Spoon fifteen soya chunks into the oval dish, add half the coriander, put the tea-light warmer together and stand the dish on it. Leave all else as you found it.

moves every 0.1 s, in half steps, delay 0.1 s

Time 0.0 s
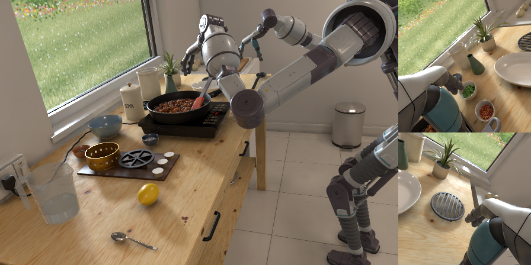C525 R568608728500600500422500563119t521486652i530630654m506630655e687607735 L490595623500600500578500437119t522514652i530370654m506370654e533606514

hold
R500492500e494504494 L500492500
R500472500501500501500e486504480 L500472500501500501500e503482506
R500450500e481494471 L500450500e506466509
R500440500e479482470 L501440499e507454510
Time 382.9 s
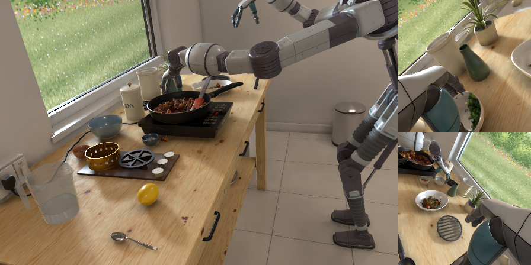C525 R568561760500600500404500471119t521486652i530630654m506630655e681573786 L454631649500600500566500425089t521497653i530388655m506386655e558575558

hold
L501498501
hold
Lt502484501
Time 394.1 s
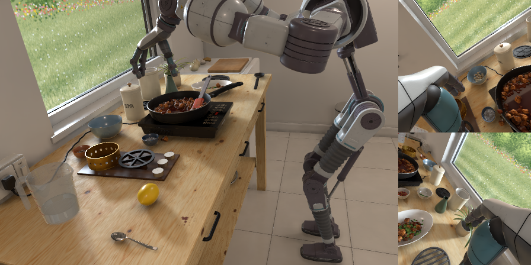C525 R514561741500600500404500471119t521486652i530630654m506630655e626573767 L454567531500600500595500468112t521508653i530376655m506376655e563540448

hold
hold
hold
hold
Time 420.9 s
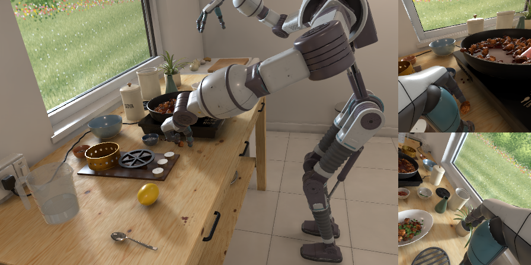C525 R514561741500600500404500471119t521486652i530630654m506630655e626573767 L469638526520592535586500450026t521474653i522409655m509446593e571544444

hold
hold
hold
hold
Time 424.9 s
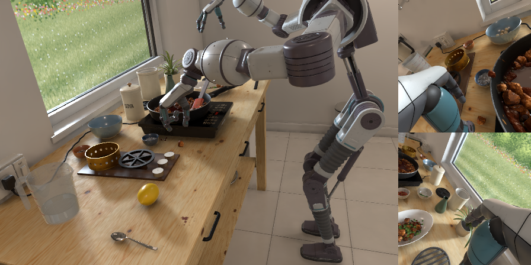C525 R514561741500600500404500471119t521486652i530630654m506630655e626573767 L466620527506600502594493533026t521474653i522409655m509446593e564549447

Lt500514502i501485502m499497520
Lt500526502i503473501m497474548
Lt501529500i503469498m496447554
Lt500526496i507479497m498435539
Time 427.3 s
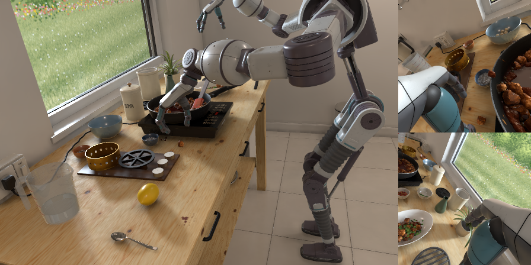C525 R514561741500600500404500471119t521486652i530630654m506630655e626573767 L466620527506600502594493533056t521478653i530401655m506401654e564549447

Lt500502500i500501500m500501500
Lt501497500i500503500m500501500
Lt500501500i500503500m500502500
Lt500497500i500505500m500505500
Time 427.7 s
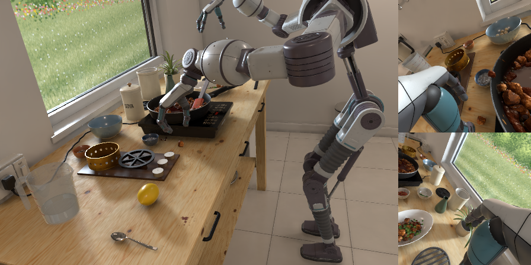C525 R514561741500600500404500471119t521486652i530630654m506630655e626573767 L466620527506600502594493533048t521475653i530407655m506406654e564549447

Lt500501500i500501500m500501500
Lt500496500i500503500m500500499
Lt500499500i500501500m500501500
Li500502499m500501500
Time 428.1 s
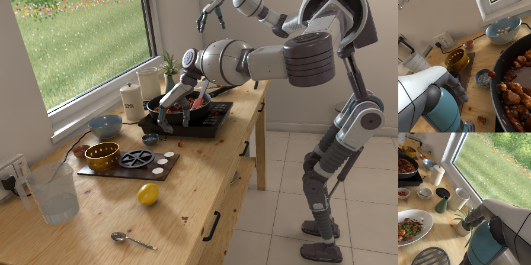C525 R514561741500600500404500471119t521486652i530630654m506630655e626573767 L466620527506600502594493533042t521473653i530412655m506409654e564549447

Li500499500m500502501
Li500499500
hold
hold
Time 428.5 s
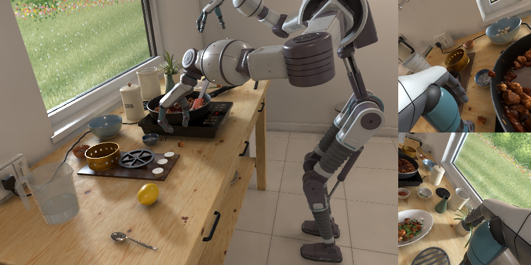C525 R514561741500600500404500471119t521486652i530630654m506630655e626573767 L466620527506600502594493533041t521473653i530412655m506411655e564549447

hold
Lt500499500
hold
hold
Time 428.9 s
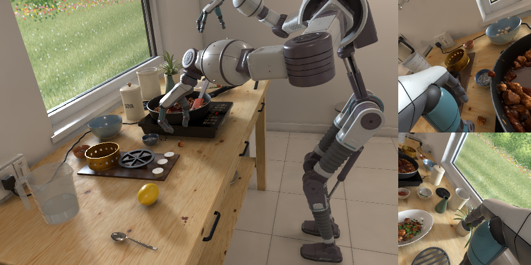C525 R514561741500600500404500471119t521486652i530630654m506630655e626573767 L466620527506600502594493533041t521473653i530412655m506411655e564549447

hold
hold
hold
hold
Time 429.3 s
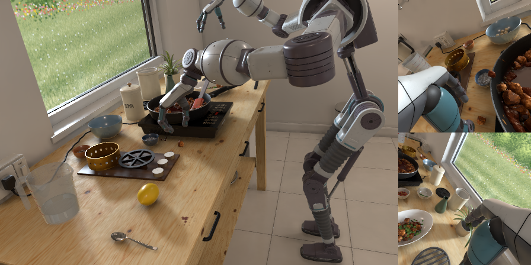C525 R514561741500600500404500471119t521486652i530630654m506630655e626573767 L466620527506600502594493533040t521472653i530412655m506411655e564549447

hold
hold
hold
hold
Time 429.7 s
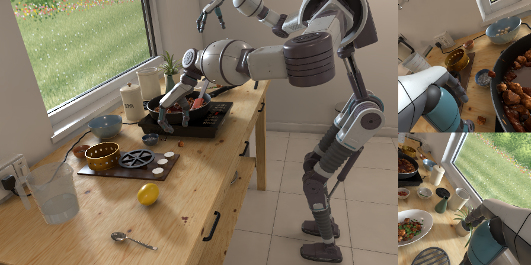C525 R514561741500600500404500471119t521486652i530630654m506630655e626573767 L466620527506600502594493533040t521472653i530412655m506411655e564549447

hold
hold
hold
hold
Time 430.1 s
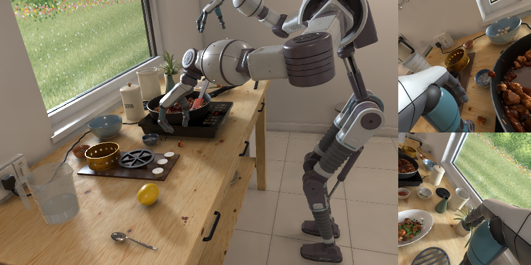C525 R514561741500600500404500471119t521486652i530630654m506630655e626573767 L466620527506600502594493533040t521472653i530412655m506411655e564549447

hold
hold
L501520504e494500503
L504540510
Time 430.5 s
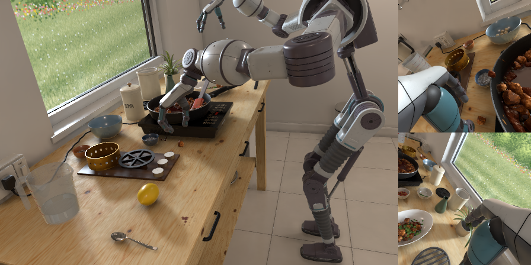C525 R514561741500600500404500471119t521486652i530630654m506630655e626573767 L466620527506600502594493533040t521472653i530412655m506411655e564549448

L504550513
L505550511
L503544509
L503534506
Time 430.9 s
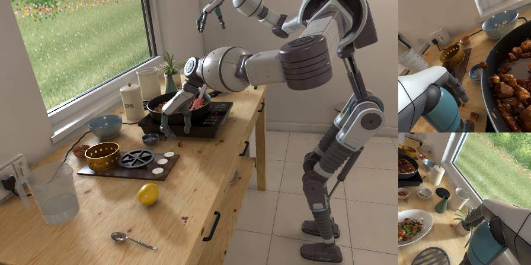C525 R514561741500600500404500471119t521486652i530630654m506630655e626573767 L467630530507600502594493533040t521472653i530411655m506411655e562552449

L501528501
L500524500
L500524500
L500522500
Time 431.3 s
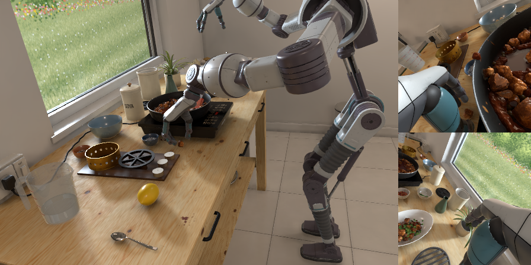C525 R514561741500600500404500471119t521486652i530630654m506630655e626573767 L467636530507600502594493533040t521472653i530411655m506411655e561554450

L500516500
hold
hold
hold
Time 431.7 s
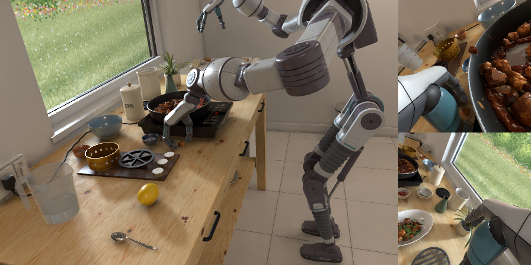C525 R514561741500600500404500471119t521486652i530630654m506630655e626573767 L467639530507600502594493533040t521472653i530411655m506411655e561555450

hold
hold
hold
hold
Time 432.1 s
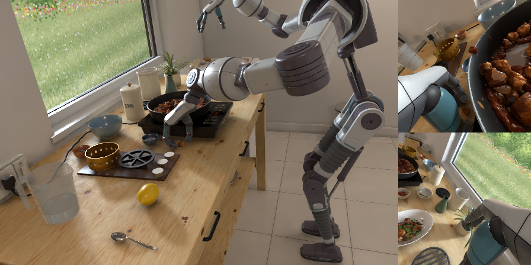C525 R514561741500600500404500471119t521486652i530630654m506630655e626573767 L467639530506600502594493533040t521472653i530411655m506411655e561555450

hold
hold
hold
hold
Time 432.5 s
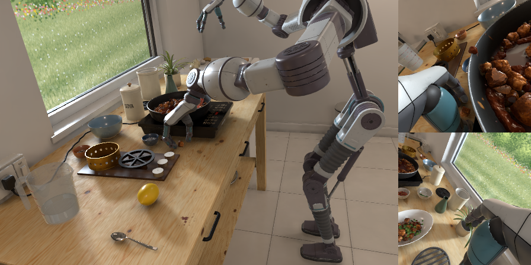C525 R514561741500600500404500471119t521486652i530630654m506630655e626573767 L467639530506600502594493533040t521472653i530411655m506411655e561555450

hold
hold
hold
Li500501500m500501500
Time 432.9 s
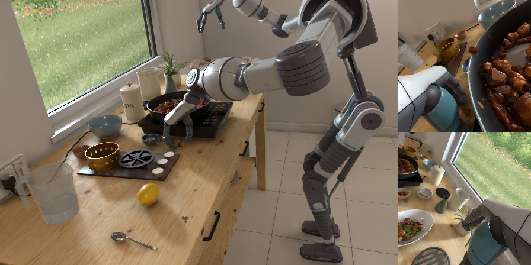C525 R514561741500600500404500471119t521486652i530630654m506630655e626573767 L467639530506600502594493533040t521472653i530411655m506411655e561555450

Lt500496500i500504500m500504500
Lt500495500i500505500m500506500
Lt500495500i500505500m500506500
Lt500496500i500505500m500506500
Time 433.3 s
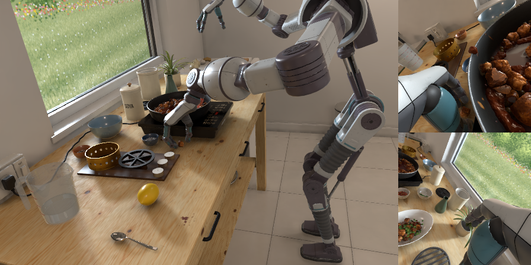C525 R514561741500600500404500471119t521486652i530630654m506630655e626573767 L467639530506600502594493533032t522468653i530416655m506416655e561555450

Lt500496500i500505500m500506500
Lt500496500i500505500m500506500
Lt500496500i500505500m500506500
Lt500496500i500505500m500506500
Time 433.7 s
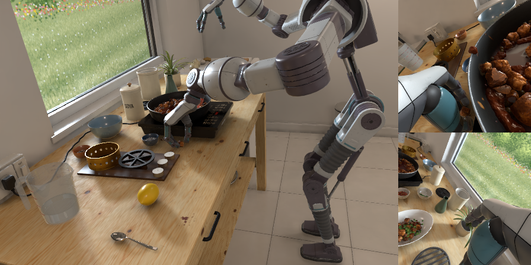C525 R514561741500600500404500471119t521486652i530630654m506630655e626573767 L467639530506600502594493533021t522464653i530422655m506423655e561555450

Lt500495500i500506500m500506500
Lt499495500i500506500m500506500
Lt499500500i500503500m500501500
Lt500496499i500502499m500501499
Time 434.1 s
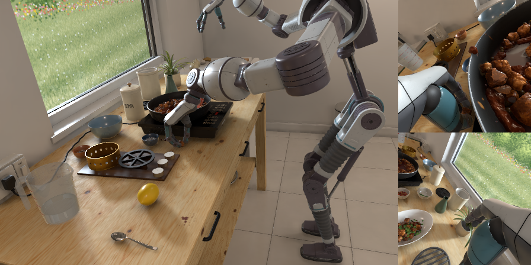C525 R514561741500600500404500471119t521486652i530630654m506630655e626573767 L467638530506600502594493533012t522461654i530427655m506429656e561555450

Lt501492497i500503498m500502498
hold
Lt500495499i500502499
Lt500497499i500503499
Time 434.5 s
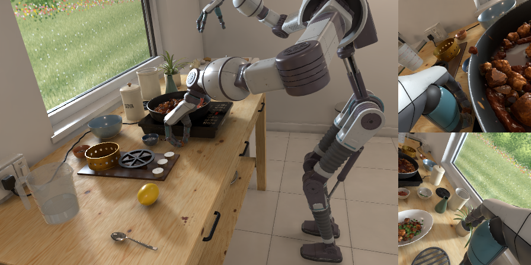C525 R514561741500600500404500471119t521486652i530630654m506630655e626573767 L467638530506600502594493533010t522458653i530427654m506429654e561555450

hold
hold
Lt500496499
hold
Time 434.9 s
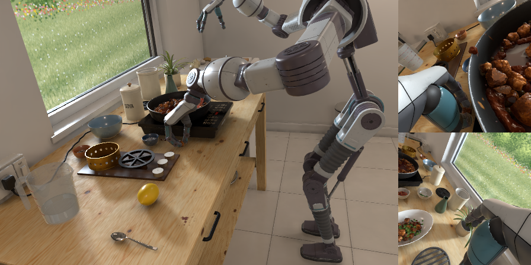C525 R514561741500600500404500471119t521486652i530630654m506630655e626573767 L467638530506600502594493533010t522459653i530427654m506430654e561555450

hold
Li500504499
hold
hold
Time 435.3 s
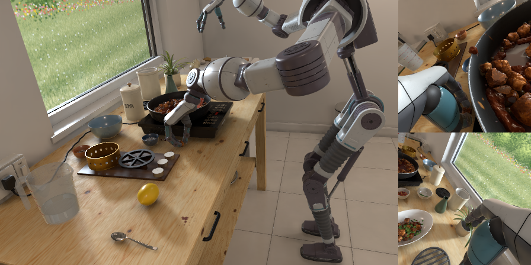C525 R514561741500600500404500471119t521486652i530630654m506630655e626573767 L467638530506600502594493533010t522459653i530428654m506430654e561555450

Lt500495499
hold
hold
Lm500502499
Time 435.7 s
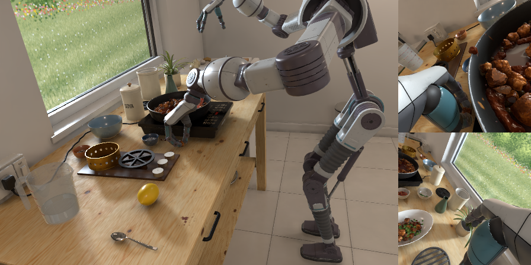C525 R514561741500600500404500471119t521486652i530630654m506630655e626573767 L467638530506600502594493533009t522458653i530428654m506430654e561555450

hold
hold
Li499504499
hold
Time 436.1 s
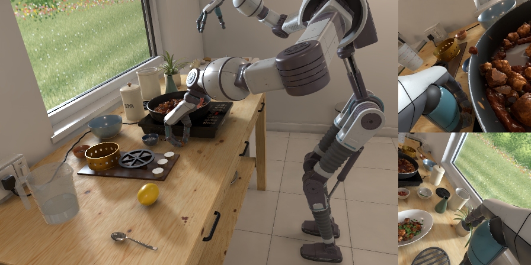C525 R514561741500600500404500471119t521486652i530630654m506630655e626573767 L467638530506600502594493533009t522458653i530428654m505430654e561555450

hold
hold
hold
hold
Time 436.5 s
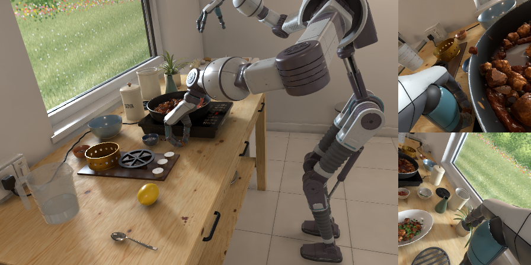C525 R514561741500600500404500471119t521486652i530630654m506630655e626573767 L467638530506600502594493533009t522458653i530428654m505430654e561555450

hold
Lt500497499i500502499
Lt499500500i500501500m500501500
Lt500501500i500499500m500499500
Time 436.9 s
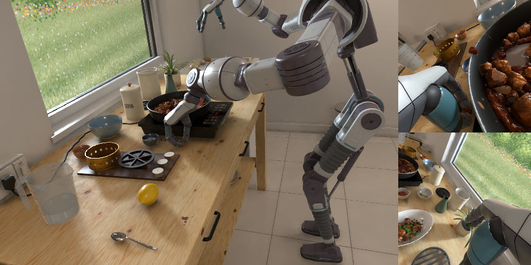C525 R514561741500600500404500471119t521486652i530630654m506630655e626573767 L467638530506600502594493533010t522459653i530428654m505430654e561555450

Lt500501500i500499500
Lt500501500i500499500m500498500
Lt500501500i500499500m500498500
Lt500505500i500494500m500494500
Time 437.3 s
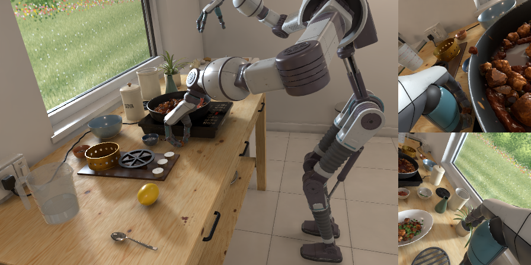C525 R514561741500600500404500471119t521486652i530630654m506630655e626573767 L467638530506600502594493533013t521460653i530426655m505428654e561555450

Lt500508500i500492500m500491500
Lt500506500i500494500
Lt500502500
L500500500499500501500t500498500
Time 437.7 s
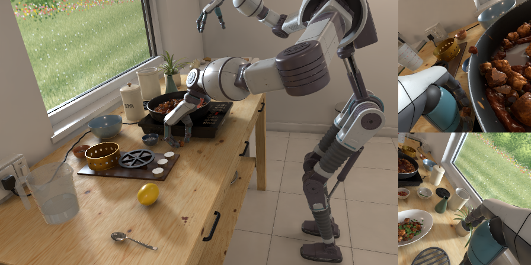C525 R514561741500600500404500471119t521486652i530630654m506630655e626573767 L467639530506600502594493533027t521467653i530419655m505420654e561555450

L501504501497500506500
hold
L501504501500500503500
L500500500
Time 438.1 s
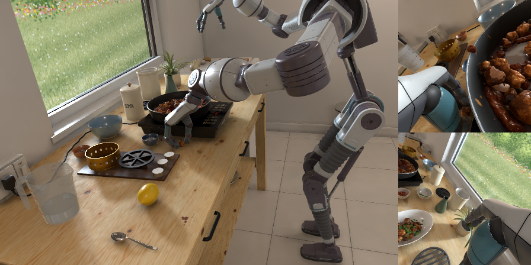C525 R514561741500600500404500471119t521486652i530630654m506630655e626573767 L467639530504600501594496533026t521465653i530419655m505419654e561555450

hold
hold
hold
hold
